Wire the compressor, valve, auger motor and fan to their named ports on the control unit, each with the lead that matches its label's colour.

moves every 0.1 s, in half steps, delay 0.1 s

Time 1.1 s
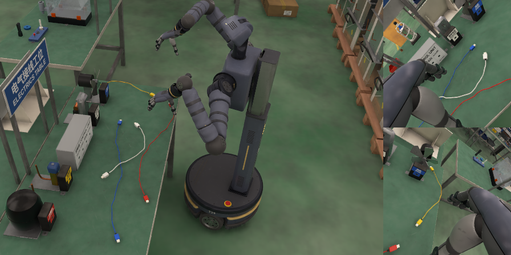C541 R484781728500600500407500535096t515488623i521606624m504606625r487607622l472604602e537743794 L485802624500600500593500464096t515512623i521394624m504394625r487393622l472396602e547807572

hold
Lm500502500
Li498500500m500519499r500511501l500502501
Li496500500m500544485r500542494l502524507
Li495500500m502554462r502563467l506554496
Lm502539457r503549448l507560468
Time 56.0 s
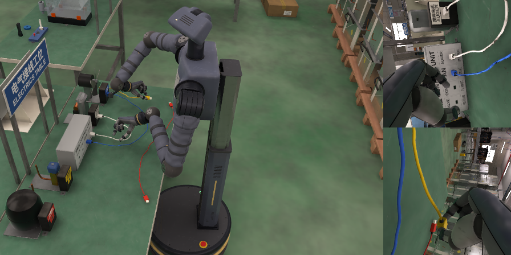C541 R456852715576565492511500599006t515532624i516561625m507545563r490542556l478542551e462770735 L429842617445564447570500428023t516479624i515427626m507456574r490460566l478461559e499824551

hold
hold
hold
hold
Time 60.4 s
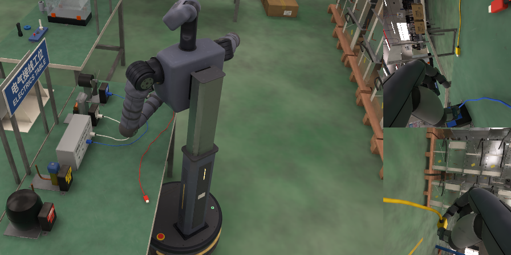C541 R553853740536565433588500548006t515532624i516561625m507545563r490542556l478542551e573770747 L458842707425564515480500402023t516479624i515427626m507456574r490460566l478461559e443824612

hold
R502500500
hold
hold
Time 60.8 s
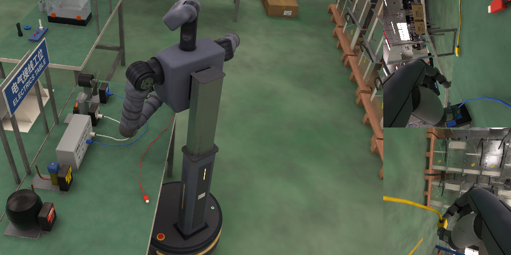C541 R553852740536565433588500548006t515532624i516561625m507545563r490542556l478542551e574770747 L458842707425564515480500402023t516479624i515427626m507456574r490460566l478461559e443824612

hold
R498500488500494500500 L502502510500502500500
R496500476500486500500e492496504 L502506522500504500500
R494502464500476500500e482492508 L504510534500506500500
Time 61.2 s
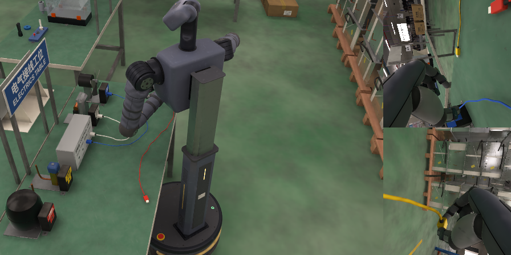C541 R553853738539564434586500551006t515532624i516561625m507545563r490542556l478542551e573770747 L458842708425564516479500402023t516479624i515427626m507456574r490460566l478461559e444824612

R492502454500470500500e474490510 L504514542500506500500
R492502446500468500500e468496508 L506514550500508500500
R494500442500468500500e468506504 L506516554500508500500
R492502442500466500500 L508516556500510500500
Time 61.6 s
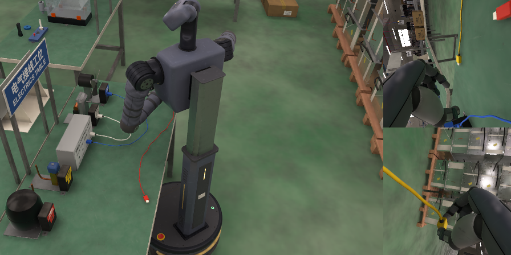C541 R552853727554565446570500571006t515532624i516561625m507545563r490542556l478542551e567769749 L459846720426564520474499403023t516479624i515427626m507456574r490460566l478461559e444823621

R494502442500466500500 L508518556500510498500
R494502442500466500500 L508516558502510498500
R494502442500466498500 L508516556502510500500
R496502442500466498500 L508516556500510500500
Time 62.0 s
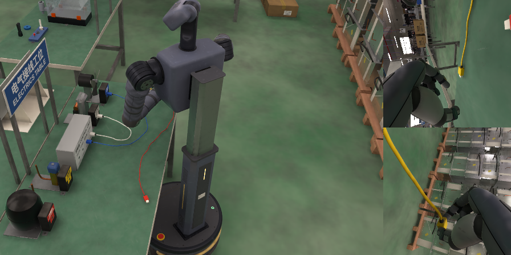C541 R551853715567565463549500587006t515532624i516561625m507545563r490542556l478542551e559775748 L461850733428564525467500406023t516479624i515427626m507456574r490460566l478461559e446821630

R500502444498466500500e452532488 L506516556500510500500
R506504446498466500500e444526488 L506516556500510498500e496482546
R512504448500468500500e436524486 L508516554500510498500e484474554
R520502452500470500500e438524482 L506514548502508500500e480470554
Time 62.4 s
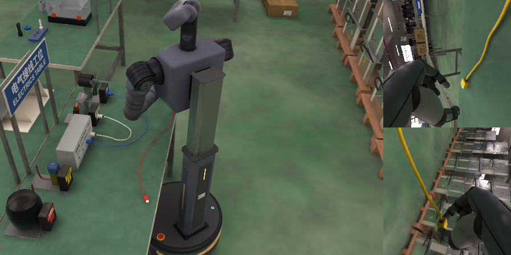C541 R552854705573564478528500596006t515532624i516561625m507545563r490542556l478542551e550780746 L463853744429564529461499408023t516479624i515427626m507456574r490460566l478461559e446818638

R524502460500472500500e446524480 L504512542502506500500e484472546
R522502470500478498500e458520482 L504510532500506498500e490478536
R516502480500484500500e470514486 L504506520e494484524
R510500490500492500500 L502502510e496492512
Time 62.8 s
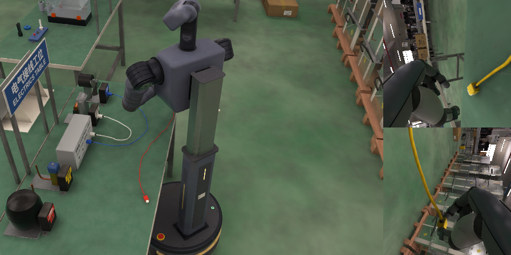C541 R557855698576564493509500600006t515532624i516561625m507545563r490542556l478542551e538785742 L464856752431564533457500410023t516479624i515427626m507456574r490460566l478461559e443812648

hold
hold
hold
L502508496500506500500t500497500i500503500
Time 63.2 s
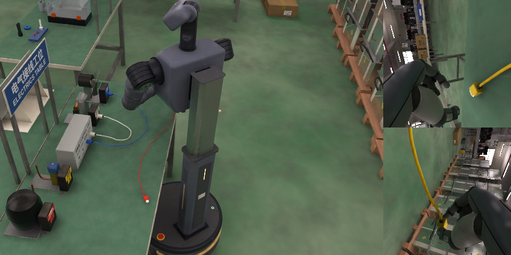C541 R558855697577564495507500600006t515532624i516561625m507545563r490542556l478542551e537786741 L464856753431565533457500410023t516479624i515427626m507456574r490460566l478461559e443811650

L502514494500512500500t500494499i500507499l501500500e476494498
L502522492500518500500t499498500i499503500e464488500
L504528492500524500500t500494499i501507499e466492494
L504534492500522500500t500501500i500499500e476498490
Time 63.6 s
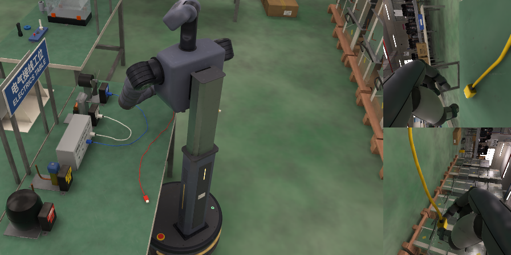C541 R558855697577564495507500600006t515532624i516561625m507545563r490542556l478542551e537786741 L465860752435564540447500415017t515476624i515431625m507456574r490460566l479461559e438810649

L502534494500518500500
R500500500 L502530496
L500526498
L502516500
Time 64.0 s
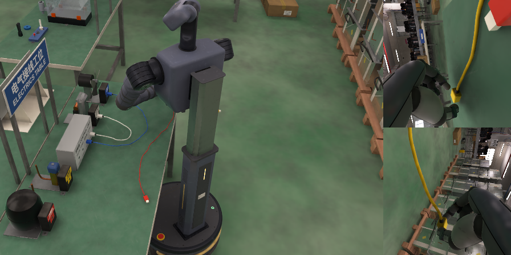C541 R558855697577564495507500600006t515532624i516561625m507545563r490542556l478542551e537786741 L465867751439564547439500421018t515476624i515431625m507456574r490460566l479461559e435810648

hold
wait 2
Lt500493500i500507500
L502500500t500489500i501511500
L502502500t500490500i501511500
